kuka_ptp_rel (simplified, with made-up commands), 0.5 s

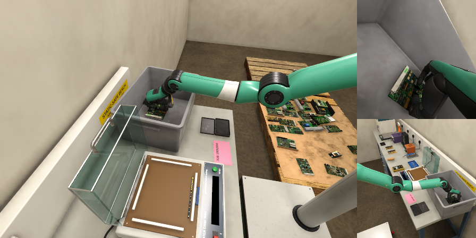R joints 12 48 39 -15 -50 -7, 876 -212 13, -6 -32 -95, 99 -10 -3, 18, tips 25 31 134, 26 86 135, 8 53 87. Camera 672 499 652, 9 -71 -70, -99 -16 4

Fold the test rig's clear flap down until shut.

PTP_REL {A1 -0.06, A2 -0.95, A3 8.03, A4 1.25, A5 -6.87, A6 -2.09}
GRIP(17.2)
SET_index({index_x -0.5, index_y -4.1, index_z 0.2})
SET_middle({middle_x 0.0, middle_y 0.9, middle_z 4.8})
